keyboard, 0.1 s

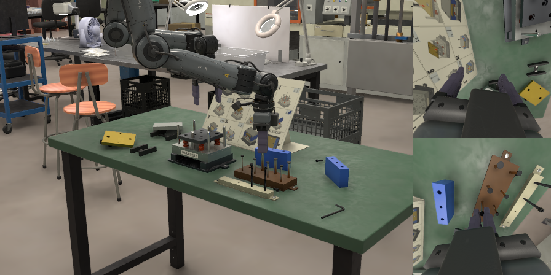R 166 524 1618, 0 100 0, -22 0 -97, 11. L -6 452 1998, 0 100 0, -90 -1 -43, 80. Base. Camera 622, -1 29 96, 100 2 0

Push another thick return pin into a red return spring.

R> a3 r17 w4 x4
